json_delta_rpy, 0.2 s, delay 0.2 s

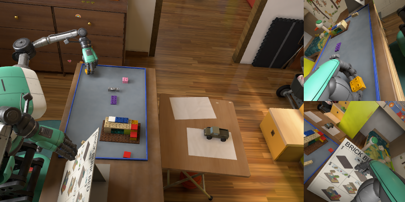R 423 -206 1032, 0 0 -100, 100 0 0, 96, tips 15 -12 123, 21 106 124, 4 106 125, -13 107 122, -28 104 102. L 418 505 811, 0 0 -100, -46 89 0, 27, tips 16 -25 124, 23 -67 125, 6 -66 125, -10 -40 60, -21 -40 55. Base. Camera 648 -717 1821, 10 70 -71, 99 -3 11

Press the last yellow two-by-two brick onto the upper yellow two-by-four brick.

{"left": {"grip": 0.13}}
